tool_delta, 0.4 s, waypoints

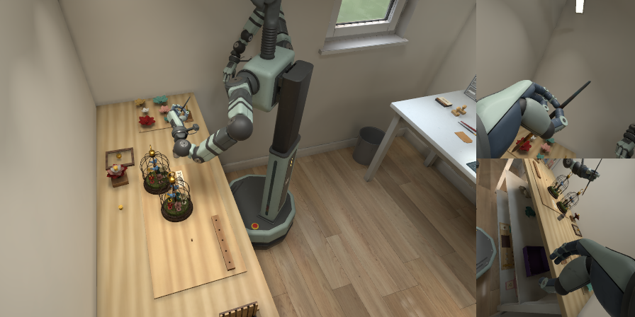R -13 957 1553, -4 100 -6, -55 -7 -83, 37, tips 13 15 104, 20 64 105, 5 65 105, -8 34 55. L -205 784 1065, 32 4 95, 83 46 -30, 0, tips 15 -30 90, 16 -45 92, 5 -38 54, -8 -36 48. Base. Camera 1113, 3 71 70, 100 -4 0

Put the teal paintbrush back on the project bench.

R501502499500500500501t500500500i501501500m500500500r500500500 L500501497500500500500t500497498i501504498m500500500r500500500 B505497464
